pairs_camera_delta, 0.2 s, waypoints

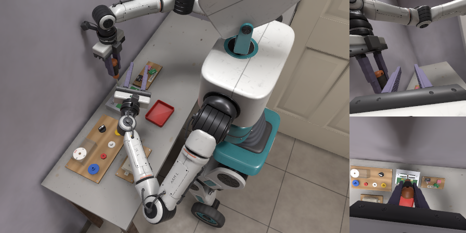R -242 -190 1172, -4 52 86, 49 -74 47, 33. L -140 -191 1144, 11 -87 49, 98 18 11, 46. Base. Camera 1887, -1 -53 -85

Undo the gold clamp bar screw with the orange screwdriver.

R: position x=+1 y=+0 z=+0 rotation rx=-1.3 ry=+15.0 rz=+26.0 grip=-32 | L: position x=+0 y=+0 z=+0 rotation rx=+0.1 ry=+0.0 rz=+0.0
